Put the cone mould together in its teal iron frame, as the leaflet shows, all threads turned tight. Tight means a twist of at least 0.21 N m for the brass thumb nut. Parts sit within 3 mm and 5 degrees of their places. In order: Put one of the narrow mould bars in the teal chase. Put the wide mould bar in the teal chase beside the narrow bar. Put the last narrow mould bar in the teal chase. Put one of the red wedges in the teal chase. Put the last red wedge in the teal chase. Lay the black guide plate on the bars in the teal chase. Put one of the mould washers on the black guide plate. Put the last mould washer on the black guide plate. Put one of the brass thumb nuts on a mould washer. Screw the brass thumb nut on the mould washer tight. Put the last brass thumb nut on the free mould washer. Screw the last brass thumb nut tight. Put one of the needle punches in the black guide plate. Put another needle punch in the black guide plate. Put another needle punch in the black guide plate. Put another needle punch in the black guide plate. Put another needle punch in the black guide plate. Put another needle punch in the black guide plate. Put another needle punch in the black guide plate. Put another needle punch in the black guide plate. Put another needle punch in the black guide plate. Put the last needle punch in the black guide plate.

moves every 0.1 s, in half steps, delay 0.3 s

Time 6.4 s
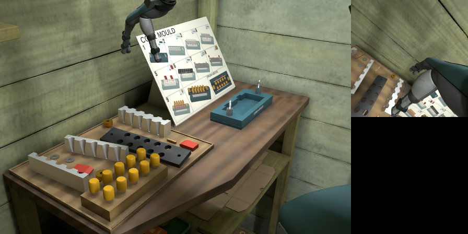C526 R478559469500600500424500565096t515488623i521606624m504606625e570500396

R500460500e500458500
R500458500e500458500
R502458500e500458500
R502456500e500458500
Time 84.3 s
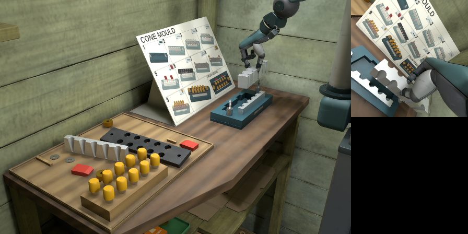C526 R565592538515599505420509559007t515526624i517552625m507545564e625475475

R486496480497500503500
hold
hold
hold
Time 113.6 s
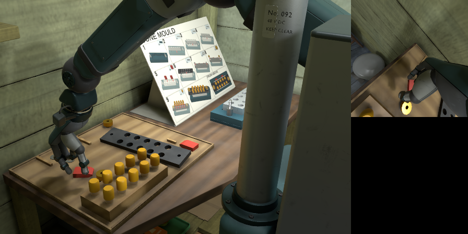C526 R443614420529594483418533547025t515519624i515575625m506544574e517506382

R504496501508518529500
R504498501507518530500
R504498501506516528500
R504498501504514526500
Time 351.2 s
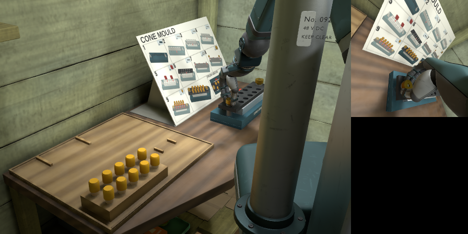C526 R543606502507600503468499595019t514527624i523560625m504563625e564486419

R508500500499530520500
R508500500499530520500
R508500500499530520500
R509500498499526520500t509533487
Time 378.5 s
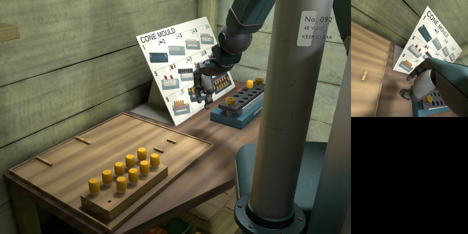C526 R519599479501600500457500590016t515525624i516569626m507543574e558478405

R422506405500472500500
R422506405498472500500
R422506403498472501500
R422504403500472502500
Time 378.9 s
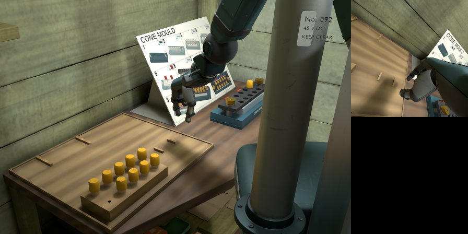C526 R504600460500600500441500581016t515525624i516569626m507543574e553476397

R424504404500472502500
R422506403498472500500
R423506401498472500500
R423506401500472502500
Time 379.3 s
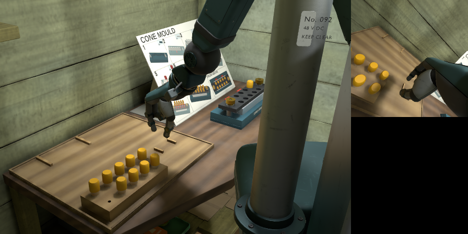C526 R489602441501600501426500567016t515525624i516569626m507543574e548475391

R423504401500472502500
R424506404500472500500
R429512409500474500500
R437518419498480501500
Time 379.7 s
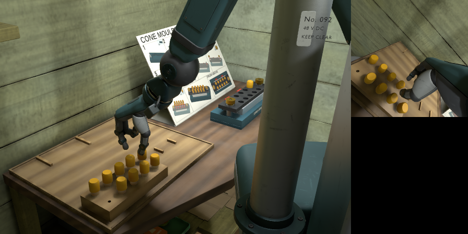C526 R475603421501600500414500551016t515525624i516569626m507543574e542476386

R459528447498488501500
R481534475
R494524490
hold
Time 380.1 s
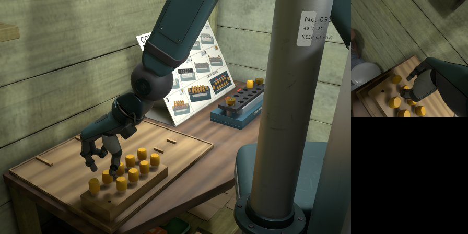C526 R461605404501600500406501534016t515525624i516569626m507543574e534479381

R499500498
R500500500
hold
hold
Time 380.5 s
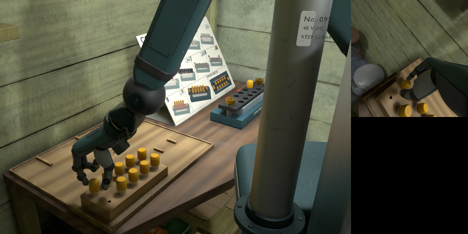C526 R459610401500600500405500532016t515525624i516569626m507543574e530481381

Rt500505500i500494500
hold
Ri500494500
Rt500504500i500494500
Rt500502500i500496499
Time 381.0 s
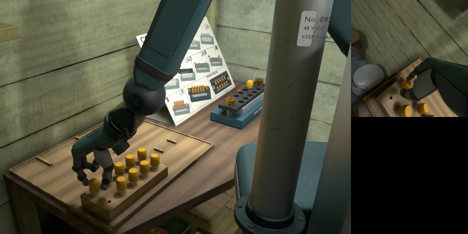C526 R459610401500600500405500532013t515527624i516566626m507543574e530481381

Rt500507498i501492497m500500499
Rt501512496i502488495m500500497
Rt501513496i502488496
R500488500t501513496i502487496m500500497
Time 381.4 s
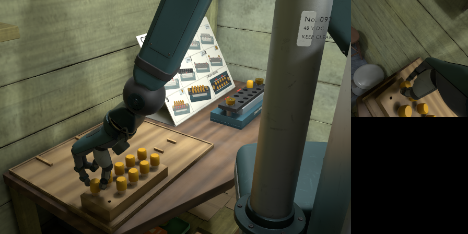C526 R459610401500600500405500532009t515529625i515563626m507543574e530481381

R500468500m500500497
R500452500m500500497
R502444499m500500497
R510444511500502500500
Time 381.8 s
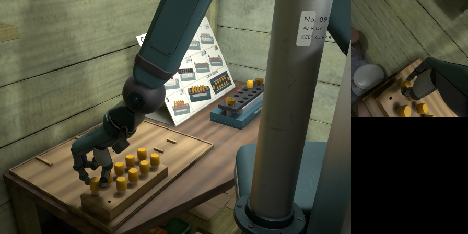C526 R459608401500600500405500532008t515530624i516562625m507543570e530481381

R524448530500508500500m500500497
R542462555500516500500
R558478577500522500500m500500497
R567492588500526498500
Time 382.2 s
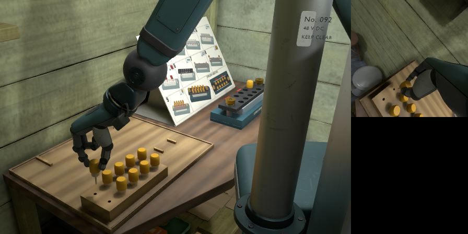C526 R460597402500600500406500533008t515530624i516562625m507544567e539476378

R570494593500526498500
R574496596500528498500m500501499
R573494598500528500500
R573494598502528500500
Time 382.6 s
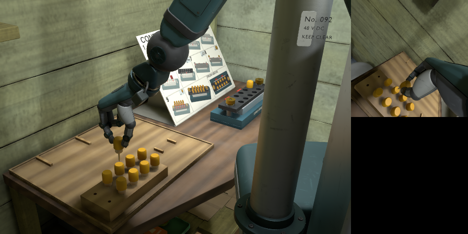C526 R472593417500600499412500548008t515530624i516562625m507544564e547472380

R575494598502528499500
R575496598500528498500
R575494598500528498500
R575494598502528500500
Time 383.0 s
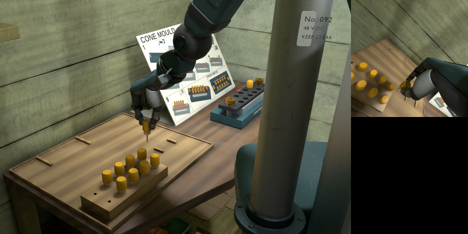C526 R486592436500600500424500565008t515530624i516562625m507545563e553471384

R578494597502528500500
R578496597500526498500
R577494599500526498500
R577494599502526499500
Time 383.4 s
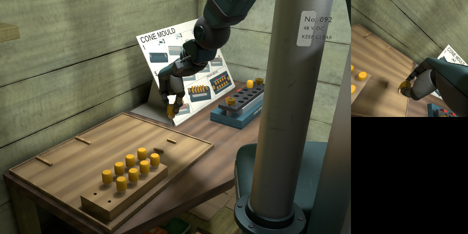C526 R500590456500600500439500579008t515530624i516562625m507545563e557472389

R578494597502524500500
R578496595502522499500
R578496595500522498500
R578494597500522500500
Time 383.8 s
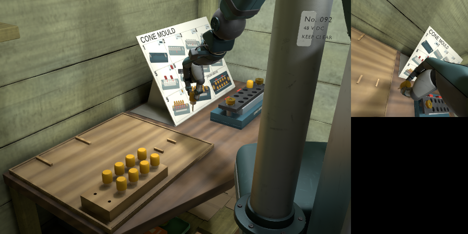C526 R515589475500600499454500589008t515530624i516562625m507545563e560473396

R576494596502520500500
R576496594502518499500
R577494592502518499500
R577494592500518500500
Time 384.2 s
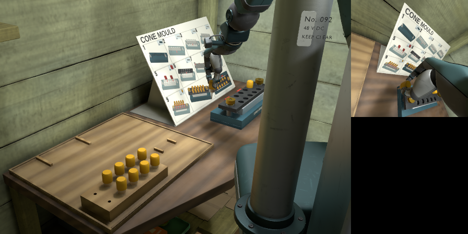C526 R529588495500600499469501595008t515530624i516562625m507545563e563477405

R577494592500516500500
R575496592502514499500
R573498591502514499500
R565508579502512500500
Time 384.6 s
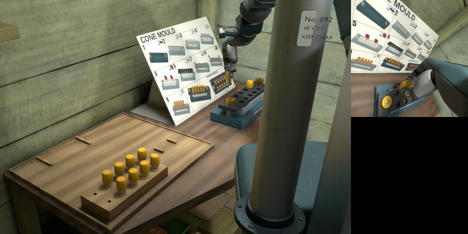C526 R544587514500600499481501598008t515530624i516562625m507545563e566482414

R551526562502510500500
R532540538502506500500
R514546518
R505536503
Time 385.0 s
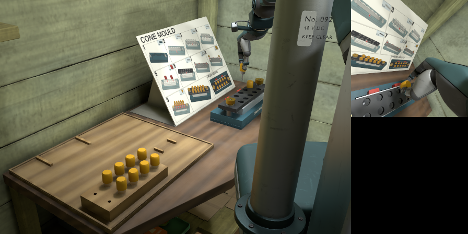C526 R558588532500600499491501600008t515530624i516562625m507545563e571491425

hold
hold
hold
hold
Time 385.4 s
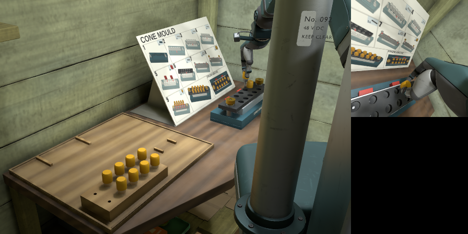C526 R560596535500600500493500600008t515530624i516562625m507545563e572497431

R502520499
R504538499
R504542499500502500500
R502536499
R500528500
